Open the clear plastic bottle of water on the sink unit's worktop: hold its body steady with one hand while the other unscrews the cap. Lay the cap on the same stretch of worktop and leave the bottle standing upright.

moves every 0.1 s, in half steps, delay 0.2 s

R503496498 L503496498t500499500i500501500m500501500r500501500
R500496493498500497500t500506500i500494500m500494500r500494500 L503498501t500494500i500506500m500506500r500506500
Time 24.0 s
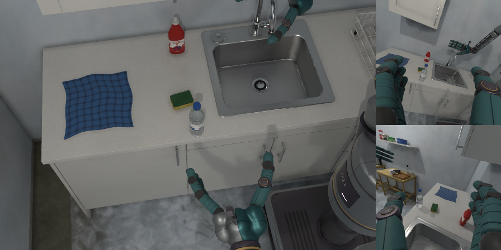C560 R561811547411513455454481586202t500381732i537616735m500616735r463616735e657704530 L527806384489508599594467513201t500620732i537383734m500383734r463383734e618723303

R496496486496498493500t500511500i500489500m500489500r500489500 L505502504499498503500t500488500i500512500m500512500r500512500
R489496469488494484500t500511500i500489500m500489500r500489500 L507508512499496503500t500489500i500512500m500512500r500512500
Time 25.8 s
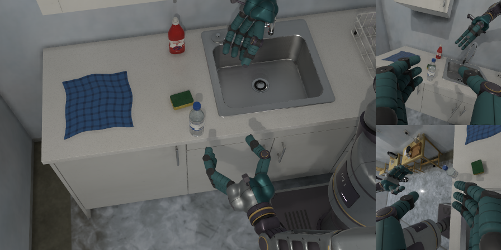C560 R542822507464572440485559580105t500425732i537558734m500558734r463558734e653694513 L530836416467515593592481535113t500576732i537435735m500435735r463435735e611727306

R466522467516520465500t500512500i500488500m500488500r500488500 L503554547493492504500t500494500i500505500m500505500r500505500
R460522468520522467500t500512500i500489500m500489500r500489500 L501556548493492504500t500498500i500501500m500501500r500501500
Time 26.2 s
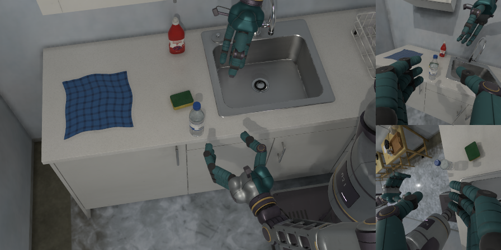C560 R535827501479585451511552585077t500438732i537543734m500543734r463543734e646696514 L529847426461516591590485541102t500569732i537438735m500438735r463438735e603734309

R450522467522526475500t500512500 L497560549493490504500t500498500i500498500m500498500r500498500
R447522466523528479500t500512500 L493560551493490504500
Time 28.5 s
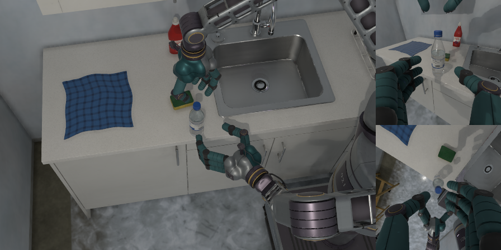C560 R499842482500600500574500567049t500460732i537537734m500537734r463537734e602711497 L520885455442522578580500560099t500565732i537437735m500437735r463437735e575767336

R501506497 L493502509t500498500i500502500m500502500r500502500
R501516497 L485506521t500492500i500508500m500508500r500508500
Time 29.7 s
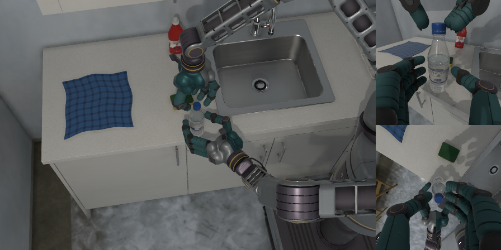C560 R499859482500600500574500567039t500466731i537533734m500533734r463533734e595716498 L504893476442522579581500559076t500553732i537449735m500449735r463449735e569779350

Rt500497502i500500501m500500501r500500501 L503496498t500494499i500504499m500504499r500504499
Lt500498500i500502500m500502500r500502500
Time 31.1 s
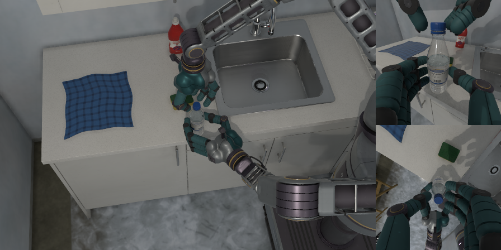C560 R499860482500600500574500567040t500464732i537533735m500533735r463533735e595717498 L503893477442522578580500559057t500544731i537459734m500458735r463460734e569779352

R504502500
Ri500494500m500494500r500494500
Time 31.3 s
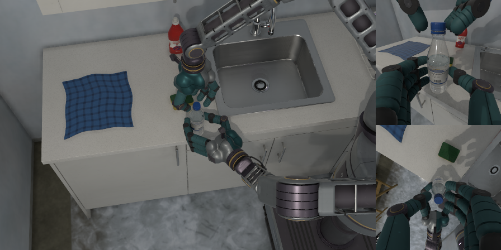C560 R499860482500600500574500567039t500465732i537532735m500532735r463532735e595717498 L503893477442522578580500559057t500544731i537459734m500458735r463460734e569779352

Rt500506500i500494500m500494500r500494500
Rt500506500i500494500m500494500r500494500
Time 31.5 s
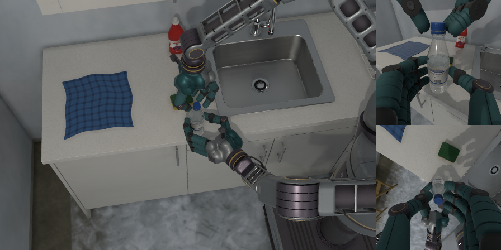C560 R499861482500600500574500567031t500469732i537528735m500528735r463528735e595717498 L503893477442522578580500559057t500544731i537459734m500458735r463460734e569779352

Ri500494500m500494500r500494500
Rt500506500i500494500m500494500r500494500
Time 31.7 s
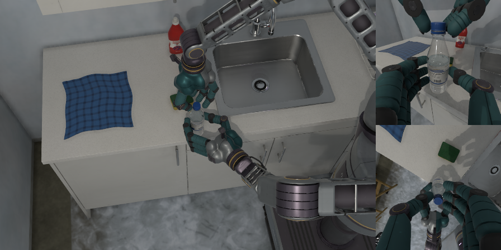C560 R499861482500600500574500567023t500472732i537524735m500524735r463524735e595717498 L503893477442522578580500559057t500544731i537460734m500458735r463460734e569779352

Rt500501500i500494500m500494500r500494500
Ri500494500m500499500r500494500
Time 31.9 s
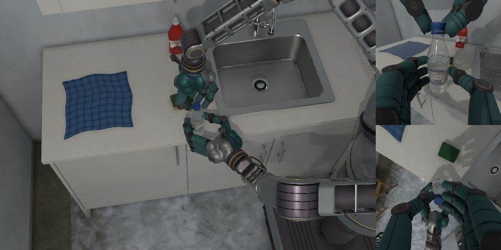C560 R499861482500600500574500567019t500474732i537521735m500522735r463521735e595717498 L503893477442522578580500559057t500544731i537460734m500458735r463460734e569779352

Ri500494500m500500499r500494500
Ri500494499r500499499
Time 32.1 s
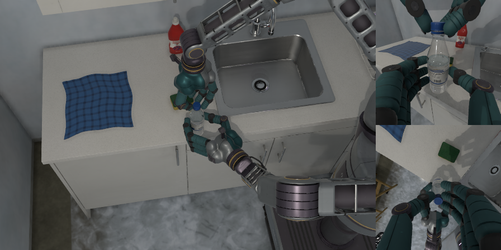C560 R499860482500600500574500567018t500475733i537518735m500521736r463518735e595717498 L503893477442522578580500559057t500544731i537459734m500458735r463460734e569779352

Ri500494499
Rt500507498i500498499m500496499r500496498 L503496498500500500500
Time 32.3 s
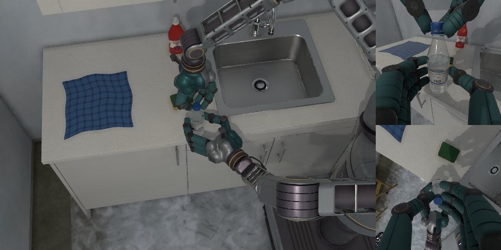C560 R499860482500600500574500567019t500474733i537515735m500521735r463516736e595717498 L503893476442522578580500560057t500544731i537459734m500458735r463460734e569779352

Rt500516494i500495497m500491497r500490497
Rt500523490i500492496m500486495r500486495
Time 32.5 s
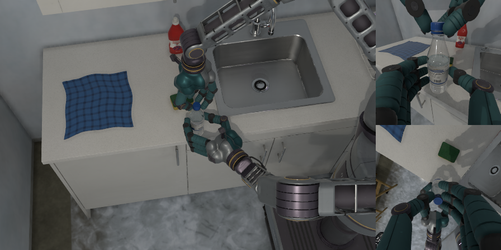C560 R499861482500600500574500567019t500474733i537511734m500522735r463517735e595717498 L503893476442522578580500559057t500544731i537460734m500458735r463460734e569779352

Rt500518492i500494497m500489496r500488496
Rt500518492i500496498m500488495r500487495
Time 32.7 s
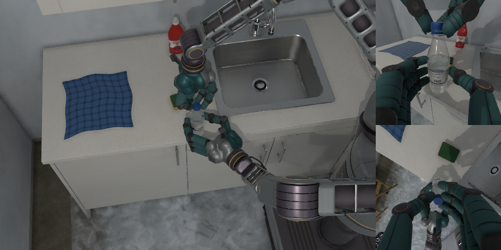C560 R499861482500600500574500567015t500477732i537508732m500520735r463516735e595717498 L503893477442522578580500559057t500544731i537460734m500458735r463460734e569778352

Rt500520491i500497499m500487495r500485494
Rt500522490i500497499m500485495r500484494
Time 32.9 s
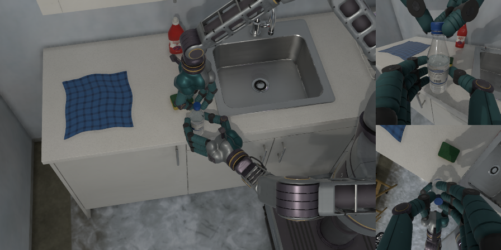C560 R499861482500600500574500567014t500478731i537505731m500520735r463516735e595717498 L504893477442522578580501559057t500544731i537460734m500458735r463460734e569778352

hold
hold
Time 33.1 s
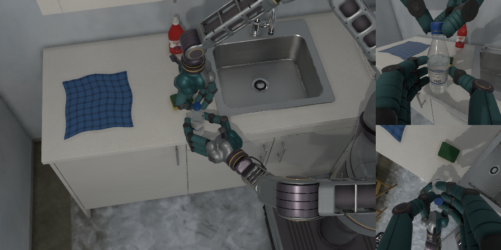C560 R499861482501600500574499567014t500478731i537503730m500520734r463516735e595717498 L504893477442522578580501559057t500544731i537460734m500458735r463460734e569778352

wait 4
R501492497498490501500
R498492497498478501500
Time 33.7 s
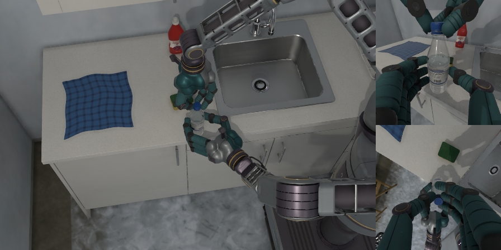C560 R499861482501600500574499567013t500478731i537502730m500520735r463516735e595717498 L504893477442522578581501559057t500544731i537460734m500458735r463460734e569778352

R497494495501464502500
R498494492501454502500
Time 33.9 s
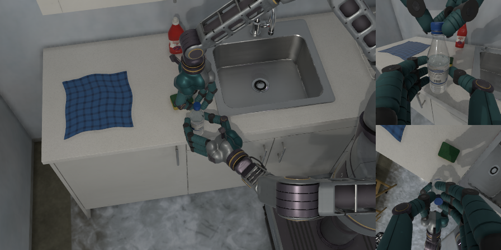C560 R499861482501600500572499569013t500478731i537502730m500520735r463516735e595717498 L503893476442522578580501559057t500544731i537460734m500458735r463460734e569778352

R499492491498446501500t500519492m500486495r500485494
R499492491498438501500t500515494i500502501m500488496r500489496e492518521
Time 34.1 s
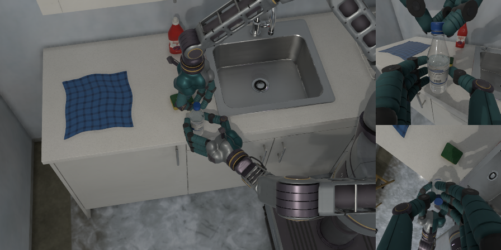C560 R498861482501600500564499577013t500479731i537502730m500520735r463515735e594718499 L503893476442522578580501560057t500544731i537460734m500458734r463460734e569778352

R499492491498430501500t500517493i500501501m500487495r500488496
R499492487498422501500t500519492i500499500m500484494r500487495 Lt500473492i500512498m500513497r500512498
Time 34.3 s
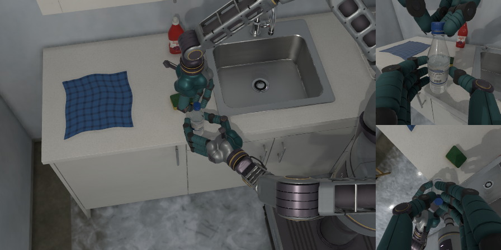C560 R498861481501600500549499587012t500479731i537502730m500520735r463515735e594718500 L503893476441522578580501560057t500544732i537460734m500459734r463460734e569778352

R502492485498416501500t500521490
R504492484498410501500t500521491
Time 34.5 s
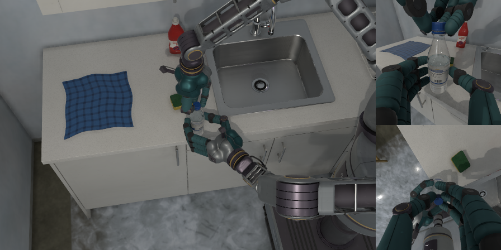C560 R498861480501600500527499596013t500479731i537503730m500520735r463514735e594720502 L503893476441522577579501561057t500544732i537460734m500459734r463461734e569778352

R507492484498402501500r500485494e495520526
R510494485498396501500e497522530
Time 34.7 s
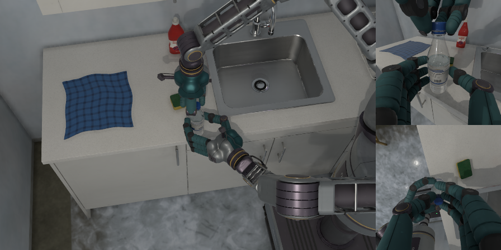C560 R498861479501600500498500600013t500479731i537502730m500520735r463515735e594720503 L503893477441523578580501560057t500544732i537460734m500458734r463460734e569778352

R512494488498394501500e497522530
R514492489499394498500e498520527
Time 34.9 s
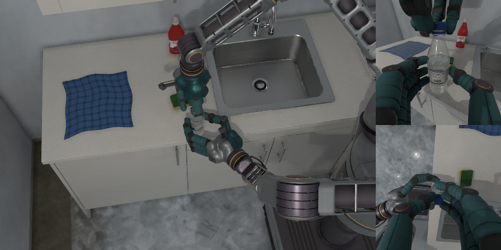C560 R498860478500600500465500594013t500479731i537501730m500520735r463515735e594721505 L503893476442522578580500560057t500544732i537460734m500458734r463460734e569778352

R516494492499394498500e497520530
R517494494499394498500e500522531
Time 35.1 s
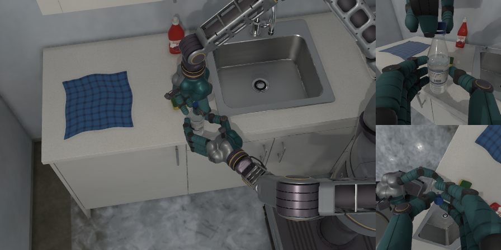C560 R499860476499600500432499574013t500479731i537501730m500520735r463515735e594723508 L503893476442523578580501560057t500544732i537460734m500458734r463460734e569778352

R519494496499394498500e500522531
R518494499499394498500e500524531
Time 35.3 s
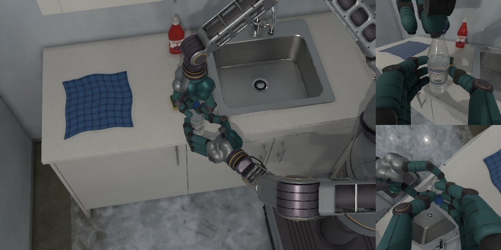C560 R501860476499600501406499534013t500479731i537501730m500520735r463515735e595724513 L503893476442523578580500560057t500544732i537460735m500458734r463460734e569778352

R515492502499394498500e500524531
R516494504499394498500e498526532
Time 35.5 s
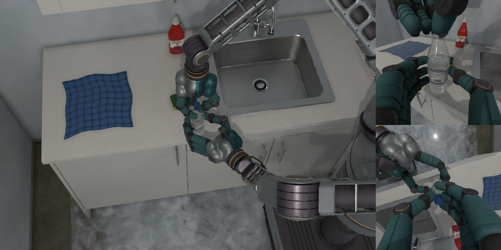C560 R502860475499600500400499506013t500479731i537501730m500520735r463515735e596725514 L504893476442523578580500560057t500544732i537460735m500458734r463460734e569778352

R516494507501394497500e498526532
R513494511501394497500e497528530
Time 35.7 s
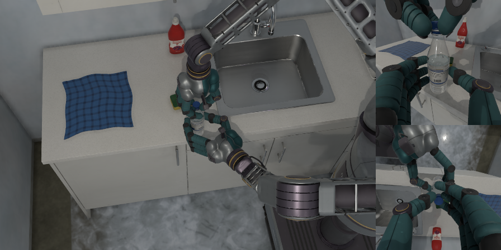C560 R503860476499600500405499468013t500479731i537501730m500520735r463515735e597726518 L503893476442523578580500560057t500544732i537459735m500458734r463460734e569778352

R512494512501394497500e497532530
R508494514502394499500e497532530
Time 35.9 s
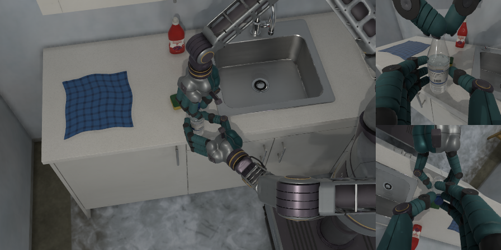C560 R504860476499600500424499435013t500479731i537501730m500520735r463515735e598728521 L504893476442523578580500560057t500544732i537459735m500458734r463460734e569778352

R505494513502396499500e494534529
R503494512502398499500
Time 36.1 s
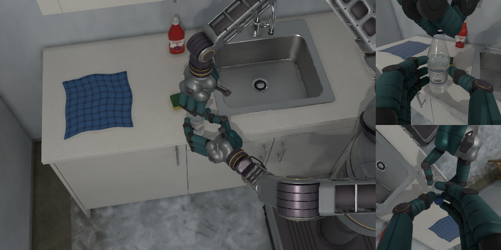C560 R505860478500600500454499411013t500479731i537501730m500520735r463515735e599730524 L504893477442523578580500560057t500544732i537459735m500458734r463460734e569778352

R500494512502398499500
R497494511502398499500
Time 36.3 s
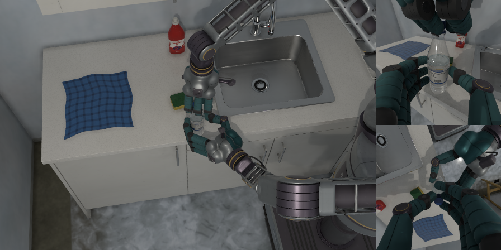C560 R506860479500600500490500401013t500479731i537501730m500520735r463515735e599733528 L504893477442523578580500560057t500544732i537459735m500458734r463460734e569778352

R495492510502400499500e488542523
R493490511500400500500t500520492m500483493r500484493e487544524
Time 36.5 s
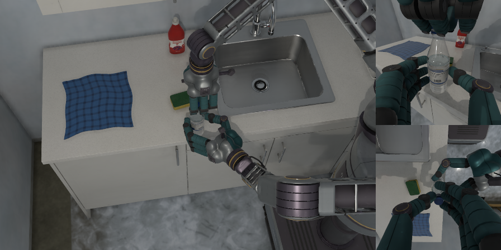C560 R506860481500600499535499406013t500479731i537501730m500520735r463515735e599737531 L504893477442523578580500560057t500544732i537460735m500458734r463460734e569778352

R491490508501400502500e486542520
R489486504501400502500e485536514
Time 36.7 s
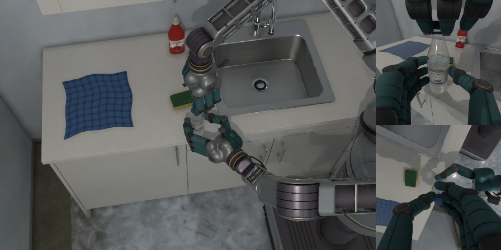C560 R505860482500600499559499419013t500479731i537501730m500520735r463515735e599739533 L503893477442522578580500560057t500544732i537459735m500458734r463460734e569778352

R492486502501416502500e485532509
R495486499501440502500e487524505
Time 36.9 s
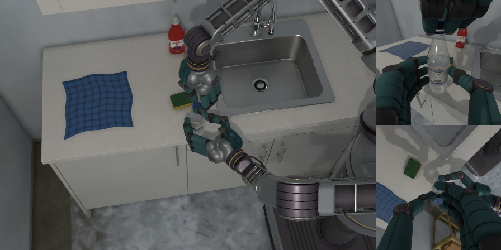C560 R504860483501600499584499445013t500479731i537501730m500520735r463515735e598743535 L503893477442522578580500560057t500544732i537460735m500458734r463460734e569778352

R499494498501468502500
hold
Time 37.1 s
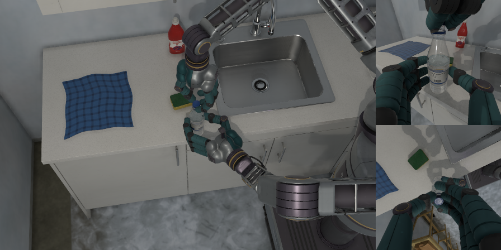C560 R502858483501600499597499475013t500479731i537501730m500520735r463515735e597745537 L503893477442522578580500560057t500544732i537460735m500458734r463460734e569778352

hold
hold
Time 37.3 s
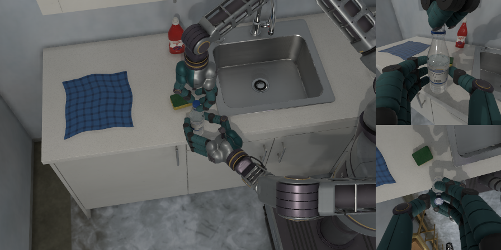C560 R502858483500600500599500490013t500479731i537501730m500520735r463515735e597747537 L503893476442522578580500560057t500544732i537460735m500458734r463460734e569778352

R503486498500504500500 Lt500482495i500509498m500510498r500509498
R502474499500508500500 L502496496t500495499i500503500m500503500r500503500
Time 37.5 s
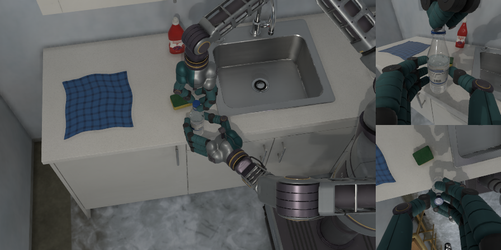C560 R502858483500600500599500489013t500479731i537501730m500520735r463515735e597747537 L503893476442522578580500560057t500544732i537460735m500458734r463460734e569778352

R493454500500516500500 L504496495t500501500i500499500m500499500r500499500
R480446502500524500500 L504496495t500501500i500499500m500499500r500499500
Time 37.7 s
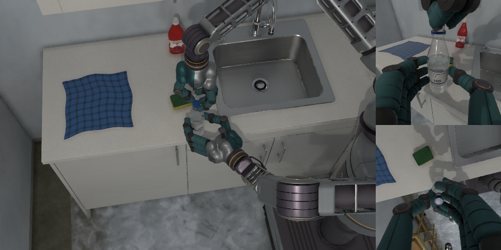C560 R502857483500600500599500488013t500479731i537501730m500520735r463515735e597746537 L503893477442522578580500559057t500544732i537460735m500458735r463460734e569778352

R448448510502528499500 L504496495t500501500i500498500m500498500r500498500
R419460520502528499500 L504496495t500502500i500498500m500498500r500498500
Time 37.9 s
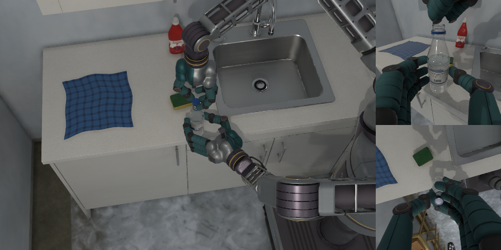C560 R501854484500600500599500484013t500479731i537501730m500520735r463515735e598744536 L504893476442522578580500560059t500545732i537459735m500457735r463459735e569778352

R398484524502528499500e424554455 L504496495t500506500i500493500m500494500r500493500
R394510526501528502500 L504494495t500513500i500486500m500489500r500488500
